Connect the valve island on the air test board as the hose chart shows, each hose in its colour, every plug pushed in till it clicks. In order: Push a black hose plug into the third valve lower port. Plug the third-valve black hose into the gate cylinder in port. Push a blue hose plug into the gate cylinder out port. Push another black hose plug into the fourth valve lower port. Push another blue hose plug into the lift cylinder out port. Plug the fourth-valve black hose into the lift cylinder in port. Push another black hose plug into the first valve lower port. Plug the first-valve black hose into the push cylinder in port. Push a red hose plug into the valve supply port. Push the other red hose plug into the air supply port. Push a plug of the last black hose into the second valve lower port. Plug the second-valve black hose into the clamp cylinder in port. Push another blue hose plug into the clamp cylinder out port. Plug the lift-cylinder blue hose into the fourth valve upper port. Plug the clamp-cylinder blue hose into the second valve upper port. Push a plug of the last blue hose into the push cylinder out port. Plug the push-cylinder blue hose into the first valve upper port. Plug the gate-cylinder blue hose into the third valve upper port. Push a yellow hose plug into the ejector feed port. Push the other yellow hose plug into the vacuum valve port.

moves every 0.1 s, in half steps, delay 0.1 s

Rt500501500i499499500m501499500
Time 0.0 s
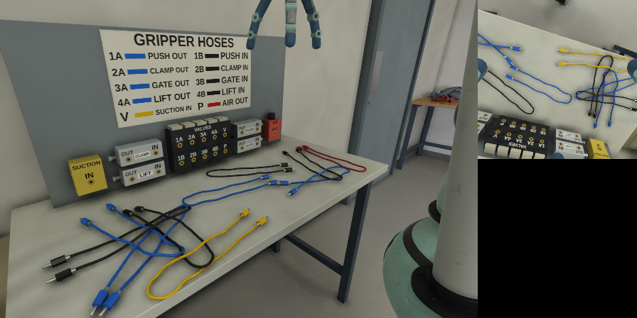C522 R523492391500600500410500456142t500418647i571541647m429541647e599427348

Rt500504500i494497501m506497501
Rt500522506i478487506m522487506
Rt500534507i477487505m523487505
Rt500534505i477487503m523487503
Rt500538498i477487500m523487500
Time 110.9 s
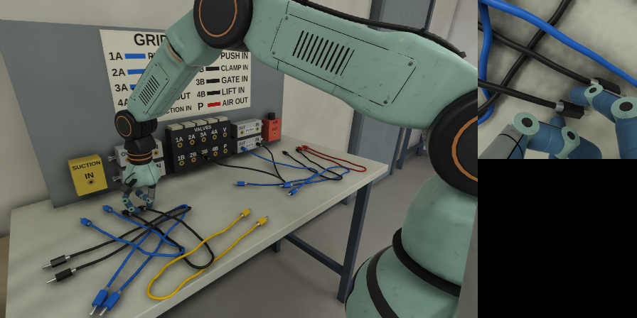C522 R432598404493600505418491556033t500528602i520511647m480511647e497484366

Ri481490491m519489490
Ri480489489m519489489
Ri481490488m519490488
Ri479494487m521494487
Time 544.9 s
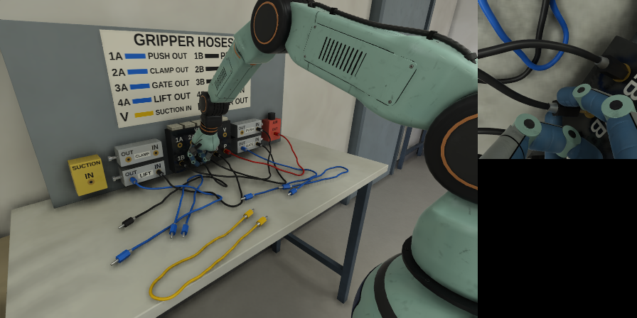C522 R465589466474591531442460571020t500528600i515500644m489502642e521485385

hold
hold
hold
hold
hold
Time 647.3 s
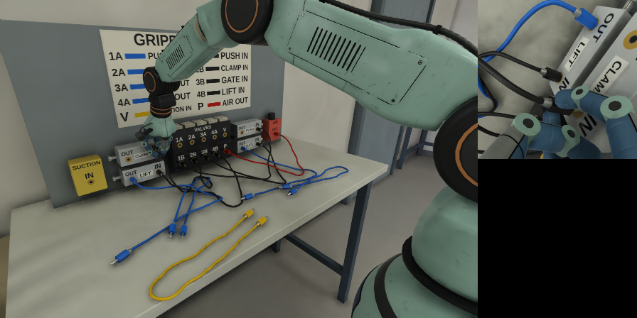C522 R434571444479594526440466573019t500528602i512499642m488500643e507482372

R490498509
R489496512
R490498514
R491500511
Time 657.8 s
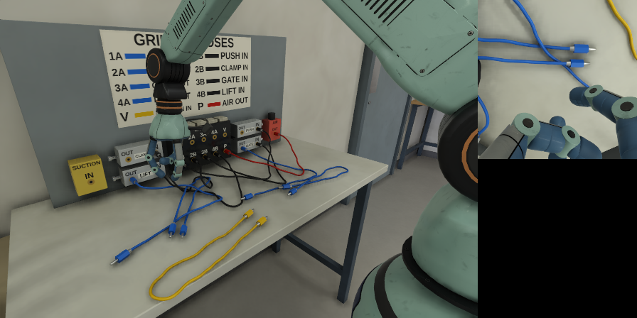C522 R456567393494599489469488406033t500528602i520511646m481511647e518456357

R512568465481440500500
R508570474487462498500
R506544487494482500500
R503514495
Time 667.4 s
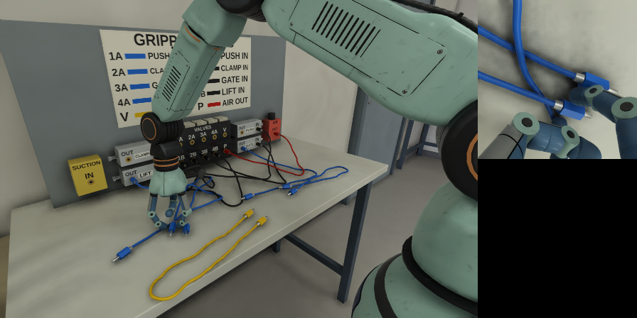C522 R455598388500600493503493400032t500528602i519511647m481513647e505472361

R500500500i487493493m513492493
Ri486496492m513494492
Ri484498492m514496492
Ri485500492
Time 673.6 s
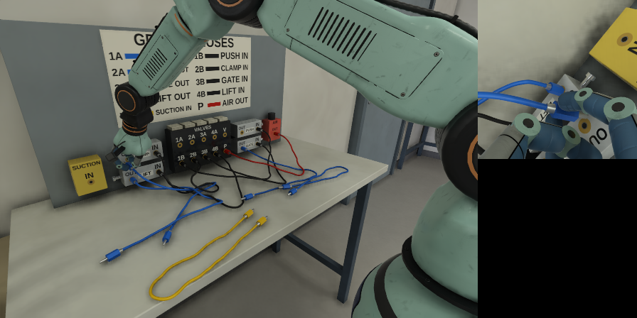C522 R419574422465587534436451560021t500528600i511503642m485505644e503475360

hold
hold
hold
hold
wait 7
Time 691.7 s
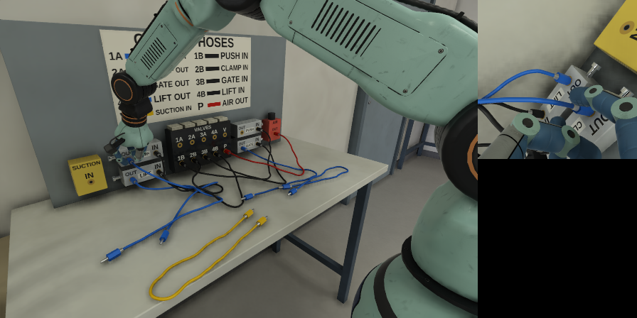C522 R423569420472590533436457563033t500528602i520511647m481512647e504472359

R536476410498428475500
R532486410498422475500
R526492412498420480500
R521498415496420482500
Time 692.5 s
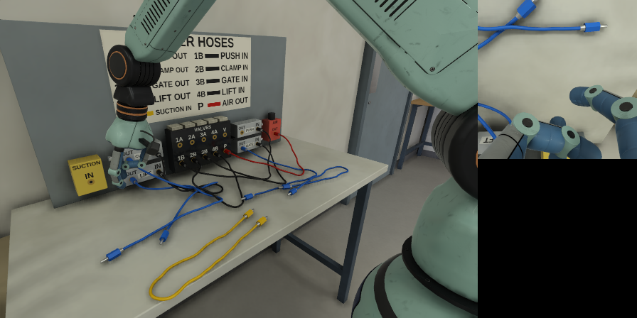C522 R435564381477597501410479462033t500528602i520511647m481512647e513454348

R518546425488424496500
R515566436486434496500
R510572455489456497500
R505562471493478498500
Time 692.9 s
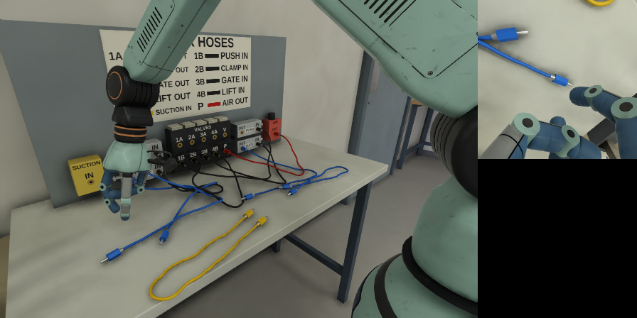C522 R438575365484597483440477423033t500528603i520511647m481512647e510457348

R504538486497490499500
R501512497
hold
R500500500
R496504501499502498500
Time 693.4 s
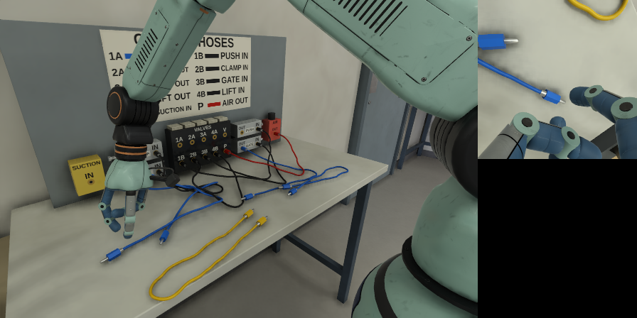C522 R439582362486597480446476420033t500528602i520511647m481512647e506462349

R480524504501506497500
R465546509501510497500
R461560511501510497500
R467562509504510499500
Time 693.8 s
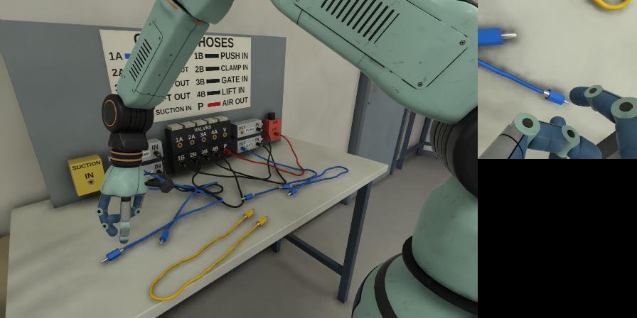C522 R435587363487597481442477422033t500528602i520511647m481512647e502467350

R480550504
R492538502
R498520501
R500506500
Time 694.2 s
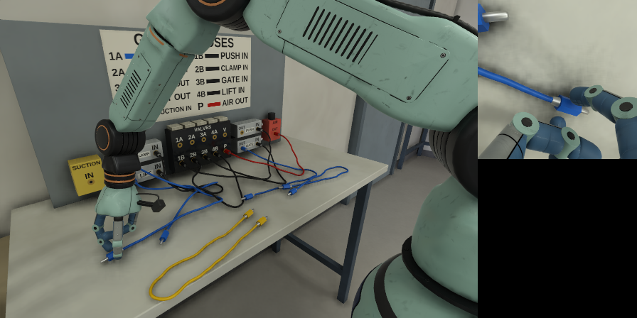C522 R430599364487598483439479424033t500528603i520511647m481512647e496477351

hold
Ri500500499m499500500
Rm498499500
R502500499
R504498501m498499501
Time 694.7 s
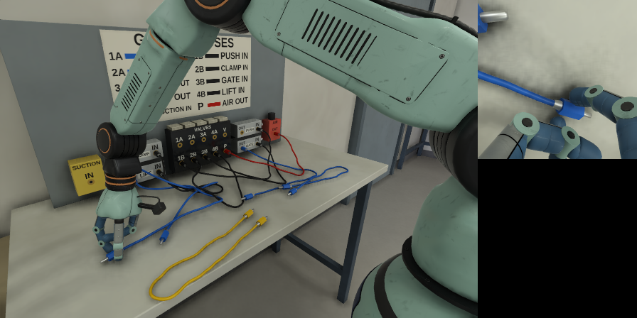C522 R430599364487598483439479424033t500528602i519511646m480511646e496477351

Ri500500501m498499501
Rm500500501
Rm502501500
Ri497498500m501502499
Ri489494496m505499499
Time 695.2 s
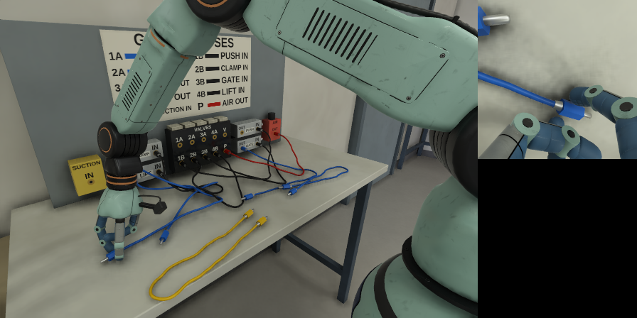C522 R431599365487598483439479424034t500528602i520511647m479511647e496477351

Ri487492493m511494496
Ri487492493m513492494
Ri487493492m513492493
Ri486495492m514494493
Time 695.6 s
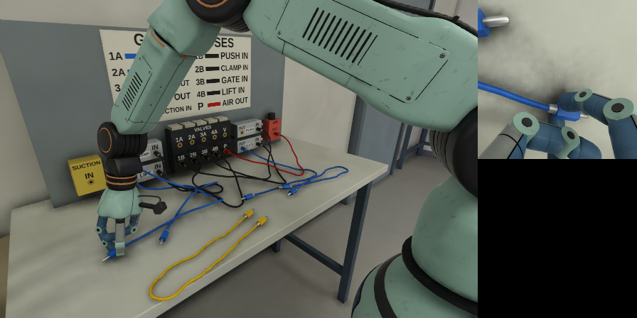C522 R431599365487598483439479424022t500528603i511503642m484507645e496477351

Ri487498492
Ri488501494
hold
Rt500500497i489502495
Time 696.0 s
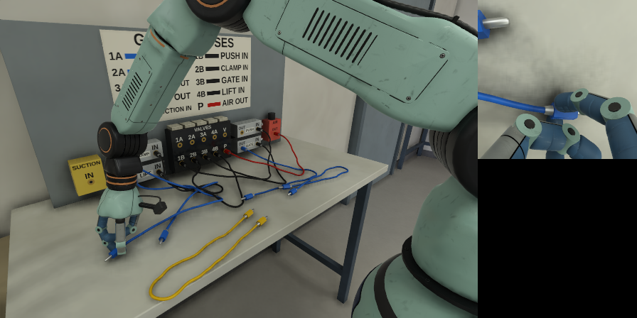C522 R431599365487598483439479424020t500528603i509500641m484506645e496477351

Rm514496493
hold
hold
R500492500
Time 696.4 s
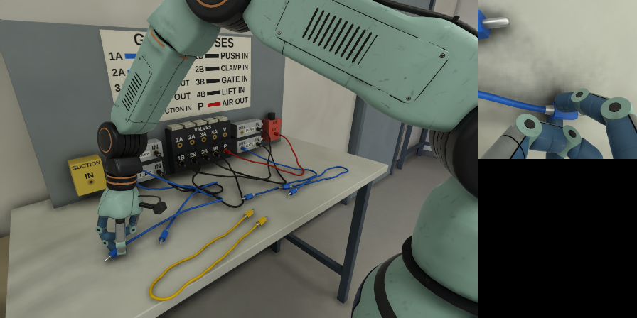C522 R431599365487598483439479424020t500528600i509501641m484506645e496477351

R500484500
R500476500
R500472500
R500480500
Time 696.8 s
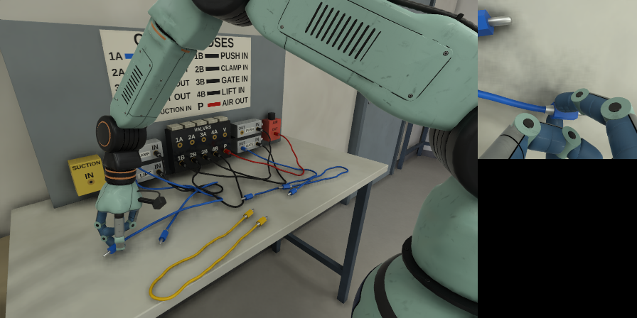C522 R431595365487598483439479424020t500528600i509501641m484506645e497475351

hold
hold
hold
R507476502498504501500
R516448503495512504500
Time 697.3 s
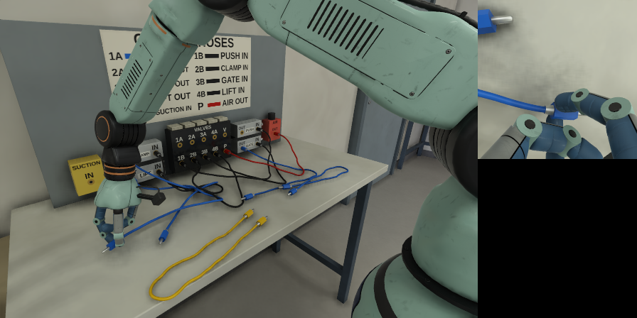C522 R431593365487598483438478424020t500528600i509501641m484506645e498473350

R534428508491530511500
R557422515486550515500
R576426526487560513500
R588434537492564509500
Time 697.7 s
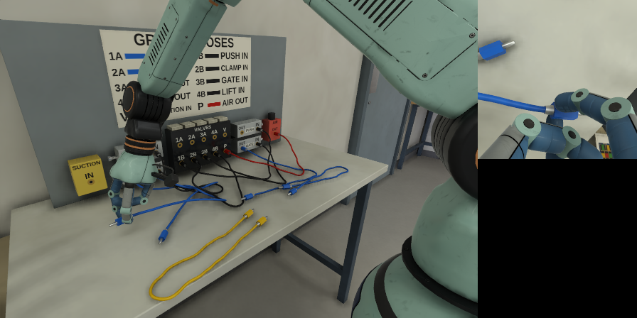C522 R440577367473595482422467446020t500528600i509501641m484506645e509459350

R591442542497564505500
R593446545499566503500
R593450545498564501500
R591450548500564500500
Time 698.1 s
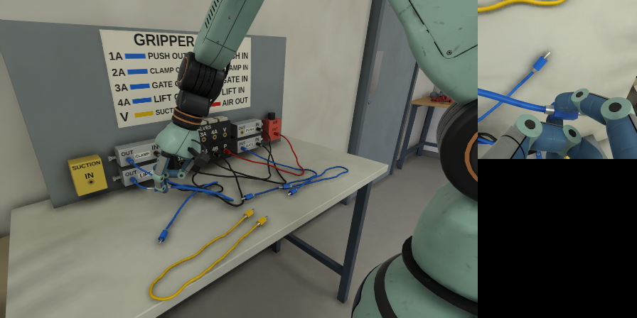C522 R461564376463593496408462491020t500528600i509501641m484506645e529443347

R588456557501566502500
R585464567501566502500
R577476582500564500500
R568490591502560499500
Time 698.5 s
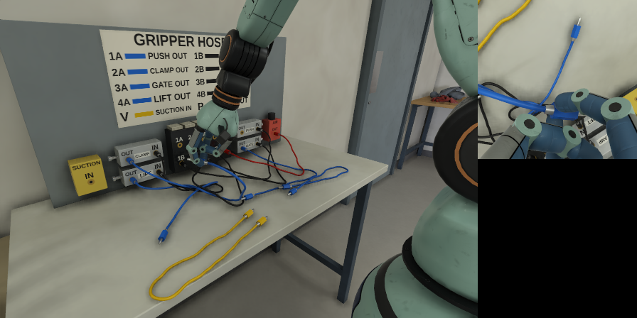C522 R480555389463592515415460536020t500528600i509501641m484506645e545434340

R558500599504560501500
R549506600504560501500
R544510595504556501500
R539510593504552499500
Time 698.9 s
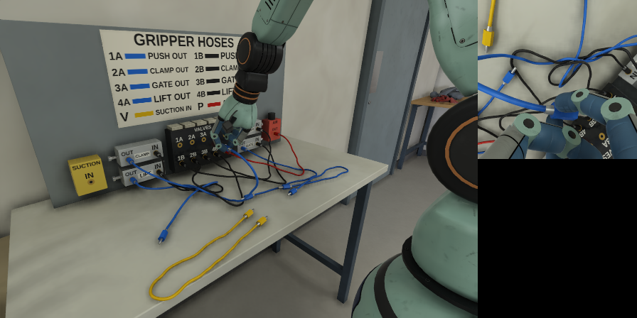C522 R493555410472591531440458568020t500528600i509501641m484506645e547434343

R532512591504548499500
R526514592504544499500
R516522602504530501500
R506528609
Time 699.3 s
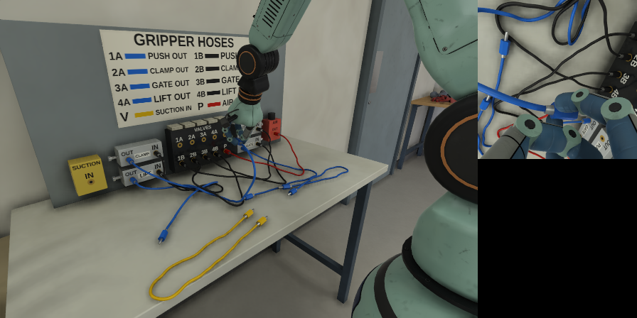C522 R500558430483590540467457584020t500528600i509501641m484505645e544439352

R491534613504496499500
R475538609504486501500
R455540601504480501500
R442538593504478501500
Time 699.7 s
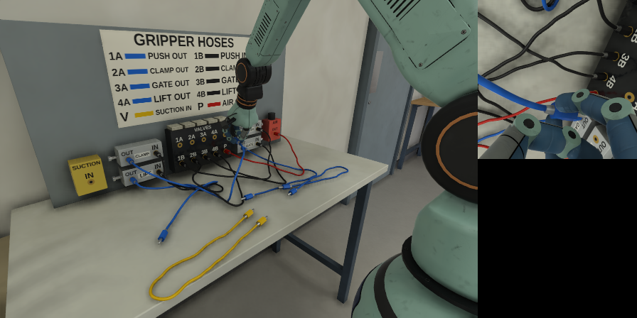C522 R497565453481590540464455582020t500528600i509502641m484505645e539450367

R435532578504480501500
R434526564504482501500
R443520546503484501500
R456514533503488501500
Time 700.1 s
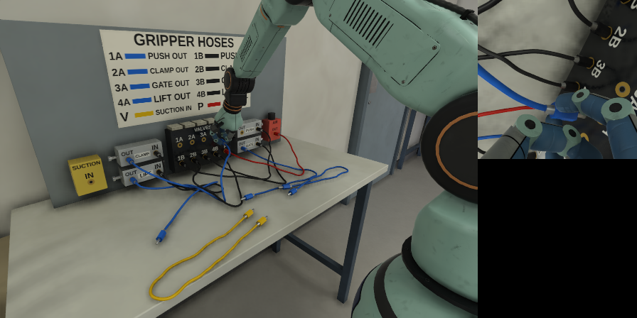C522 R484571469476589539453454576020t500528600i509502641m484505645e533465380

R474508517
R491504505
hold
hold
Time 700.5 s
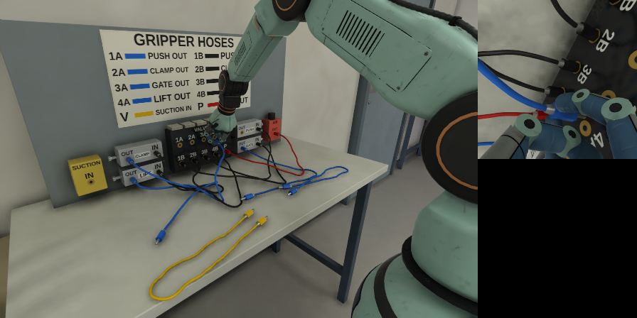C522 R480572473474588539451453574020t500528600i509502641m484505645e530471383

R505498509
R510494518
R510496524
R507500523
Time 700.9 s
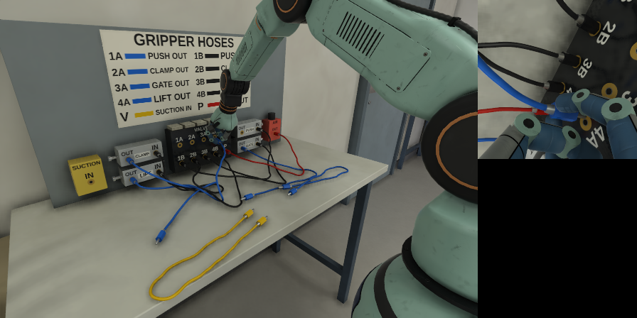C522 R481572475474588539451453573020t500528600i509502641m484505645e531472384

R504502513
hold
hold
hold
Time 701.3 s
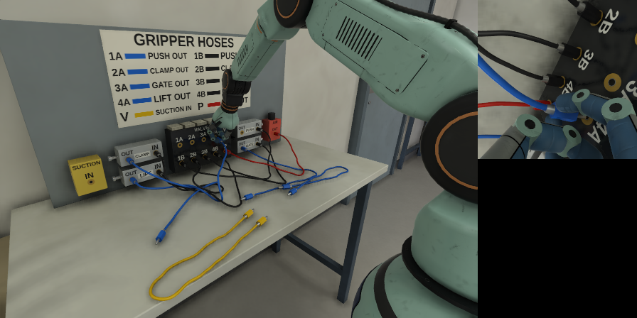C522 R482572478474588539451453573020t500528600i509502641m484505645e531474385

hold
hold
hold
hold
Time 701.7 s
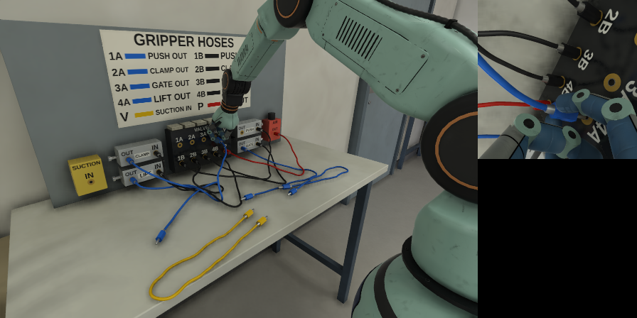C522 R482572478474588539451453573020t500528600i509502641m484505645e531473385

hold
hold
hold
hold
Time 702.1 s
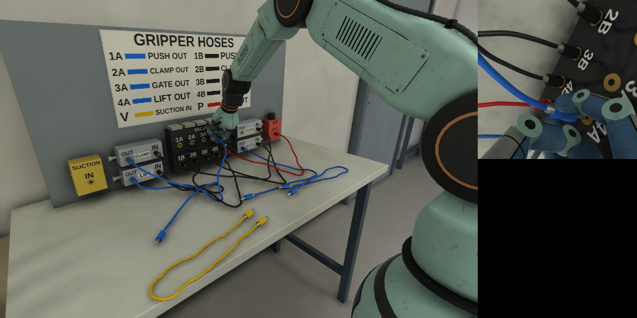C522 R482572478474588539451453573020t500528600i509502641m484505645e531473385

hold
hold
hold
hold
hold
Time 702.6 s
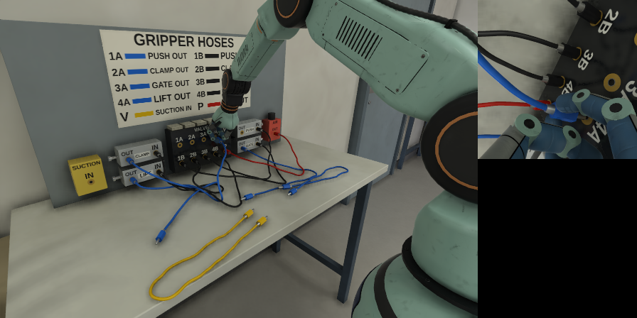C522 R482572478474588539451453573020t500528600i509502641m484505645e531473385

hold
hold
hold
hold
hold
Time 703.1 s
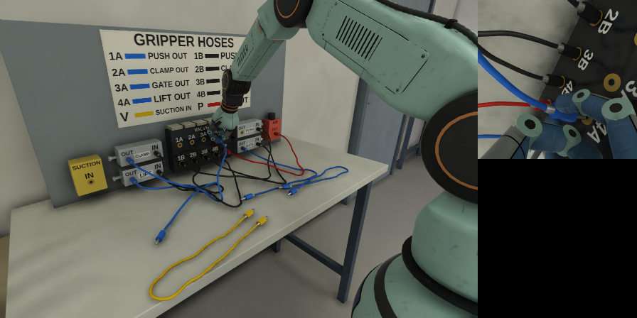C522 R482572478474588539451453573020t500528600i509502641m484505645e531473385

hold
hold
hold
hold
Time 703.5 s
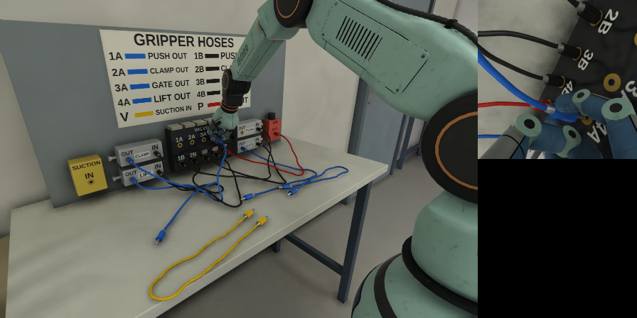C522 R482572478474588539451453573020t500528600i509502641m484505645e531473385

hold
hold
hold
hold
hold
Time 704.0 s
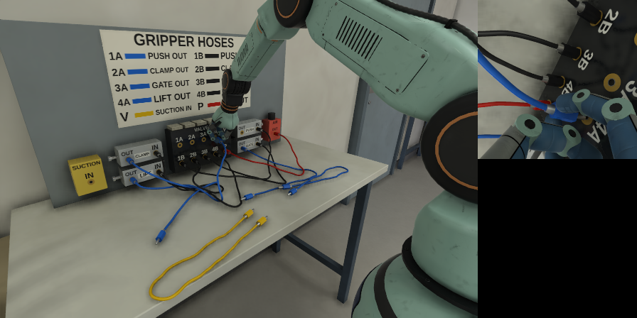C522 R482572478474588539451453573020t500528600i509502641m484505645e531473385

hold
hold
hold
hold
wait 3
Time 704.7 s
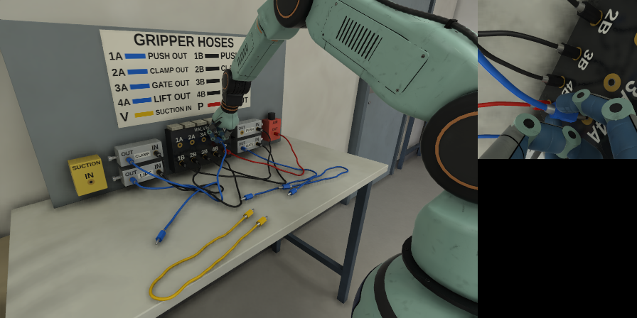C522 R482572478474588539451453573020t500528600i509502641m484505645e531473385

hold
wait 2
R499502503
R497502505
R498504507
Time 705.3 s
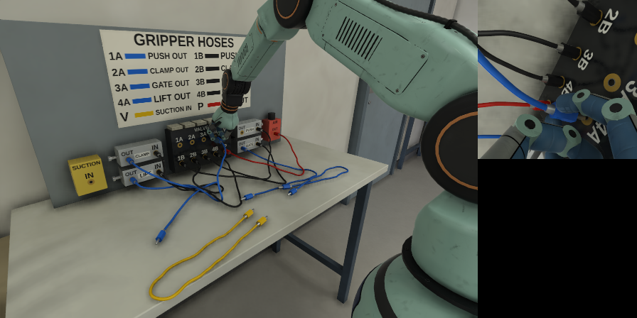C522 R482572478474588539451453573020t500528600i509502641m484505645e531474385

R500504506
R499504504
R499502504
R499502504
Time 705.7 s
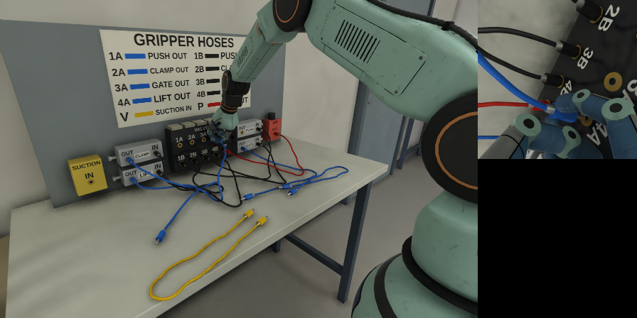C522 R482573479474588539451453573020t500528600i509502641m484505645e531475386

R499502504
R500500500
hold
hold
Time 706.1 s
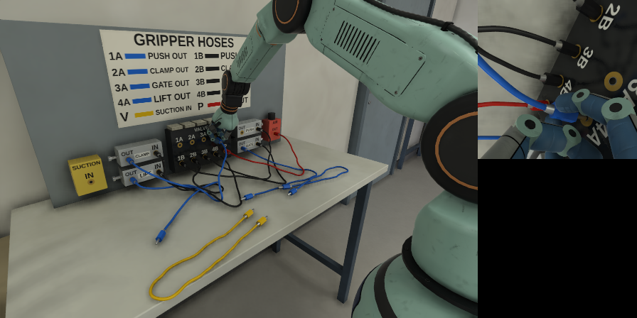C522 R482573479474588539451453573020t500528600i509502641m484505645e531476387

R500500500
hold
hold
R499496503495496497500
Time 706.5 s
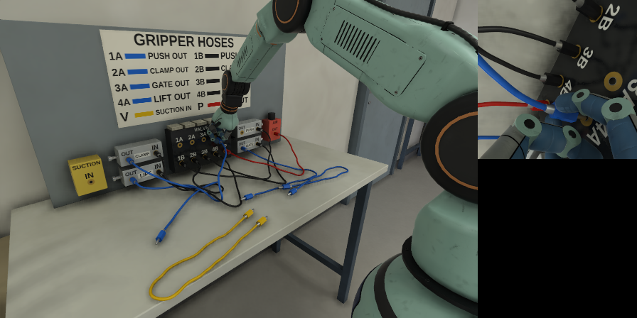C522 R482573479474588539451453573020t500528600i509502641m484505645e531476386

R497490505491490492500
R497486505486486490500
R499484503484488489500
R501488502491492492500
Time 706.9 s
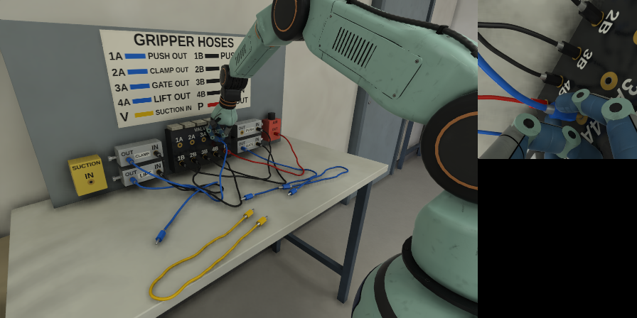C522 R481571480476593530443462573020t500528600i509502641m484504645e531479388

R500496500497496497500
R500498500
hold
hold
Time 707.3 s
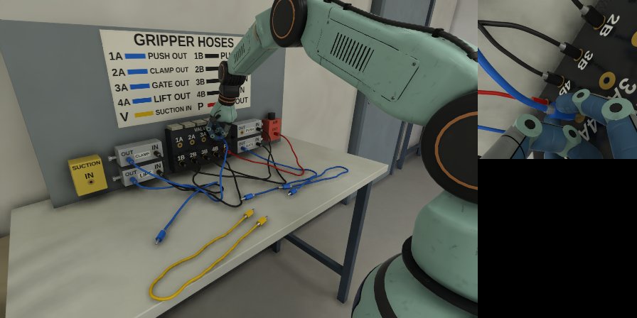C522 R481570480478594526440466572020t500528600i509502641m483504644e530482389

hold
hold
hold
hold
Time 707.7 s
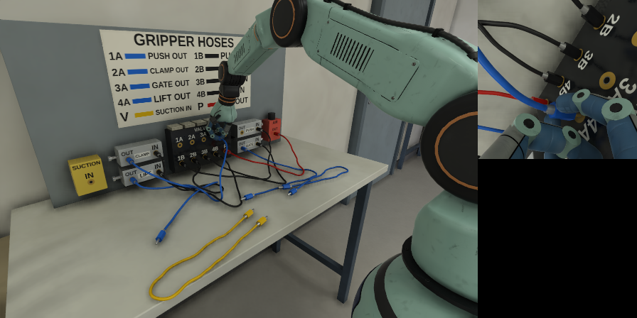C522 R481570480478594526440466572020t500528600i509502641m484504644e530482389

hold
hold
hold
hold
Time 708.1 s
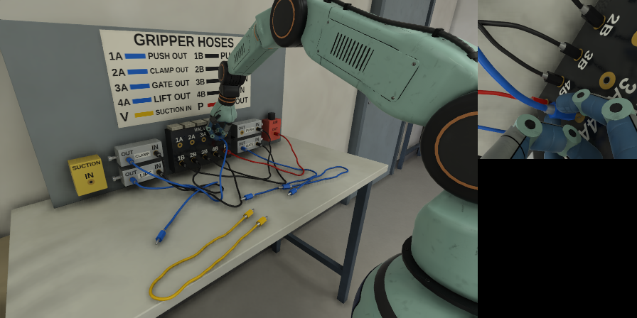C522 R481570480478594526440466572020t500528600i509502641m484504644e530482389

hold
hold
hold
hold
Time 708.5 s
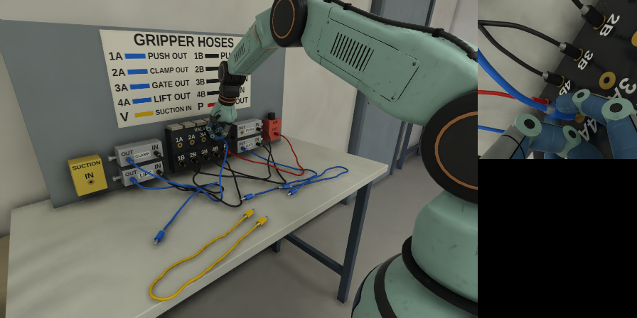C522 R481570480478594526440466572020t500528600i509502641m484504644e530482389

hold
hold
hold
hold
